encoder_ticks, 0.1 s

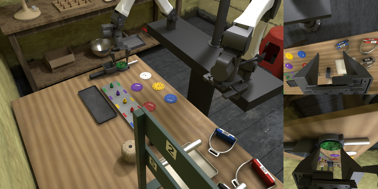R joints 5 36 103 27 56 -67, 473 -205 33, 15 58 -80, -97 25 0, 64. L joints -22 7 98 77 90 -25, 289 414 210, -4 -1 -100, 5 100 -2, 75. Camera 901 828 823, -35 -64 -68, -87 50 -3
2099,2456,3225,2356,2681,1286,64,1795,2133,3168,2921,3075,1764,75

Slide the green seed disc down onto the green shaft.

2099,2453,3223,2367,2684,1285,54,1795,2133,3168,2921,3075,1764,75
